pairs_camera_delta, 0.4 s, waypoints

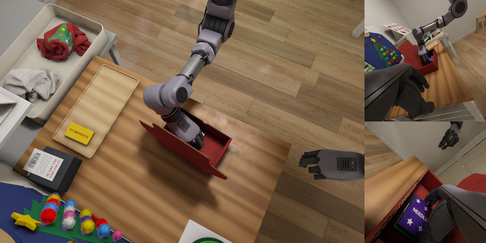R 21 57 893, -2 46 89, 83 51 -25, 77, tips 14 -2 124, 24 90 125, 5 90 125, -12 43 56, -28 40 51. L 381 122 726, -10 31 94, 98 20 4, 31, tips 15 -23 125, 23 -70 125, 5 -70 125, -11 -40 66, -27 -38 59. Base. Camera 890, -3 -34 -94

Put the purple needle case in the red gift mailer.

R: position x=+0 y=+1 z=+2 rotation rx=-0.1 ry=+0.0 rz=+0.1 grip=+2 thumb thumb_x=+0 thumb_y=-1 thumb_z=+0 index index_x=+0 index_y=+1 index_z=+0 middle middle_x=+0 middle_y=+1 middle_z=+0 ring ring_x=+0 ring_y=-1 ring_z=+0 little little_x=+0 little_y=-1 little_z=+0 | L: thumb thumb_x=+0 thumb_y=+0 thumb_z=+0 index index_x=+0 index_y=+0 index_z=+0 middle middle_x=+0 middle_y=+1 middle_z=+0 ring ring_x=+0 ring_y=+0 ring_z=+1 little little_x=+0 little_y=+0 little_z=+0
